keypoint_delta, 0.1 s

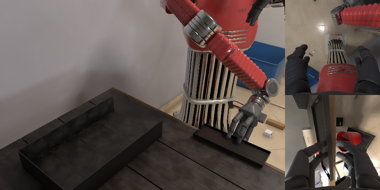R 313 666 758, -57 47 -67, 30 88 35, 22, tips 18 -20 145, 18 17 145, -18 18 145, -18 -19 145. L 466 341 1044, 0 100 0, -100 0 -8, 126, tips 18 74 147, 18 -74 147, -18 -74 147, -18 74 147. Camera 660, 0 54 84, 100 0 0

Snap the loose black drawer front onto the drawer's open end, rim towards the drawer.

R500502500494478493499505500t500496502i500508502m500508502r500493502 L500500500500500500500500500
